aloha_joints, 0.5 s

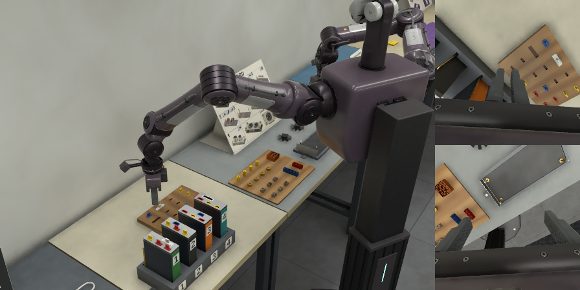R joints 112 36 -115 104 -74 14 156, 475 -158 239, 0 0 -100, 0 -100 0, 110. L joints 7 117 -56 93 -41 24 -19, 253 646 162, 0 0 -100, 96 -30 0, 10. Torso joints 847. Base. Camera -1051 1032 1221, 77 -36 -53, -42 -91 0
[0.127, 2.038, -0.978, 1.619, -0.720, 0.427, -0.330, 0.09, 1.947, 0.629, -2.011, 1.812, -1.293, 0.242, 2.721, 1.00, 0.847, 0.000, 0.000, 0.000]

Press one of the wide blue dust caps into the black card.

[0.054, 1.489, -0.433, 1.198, -1.185, 0.055, -0.040, 0.09, 1.948, 0.631, -2.011, 1.815, -1.293, 0.241, 2.722, 1.00, 0.847, 0.000, 0.000, 0.000]
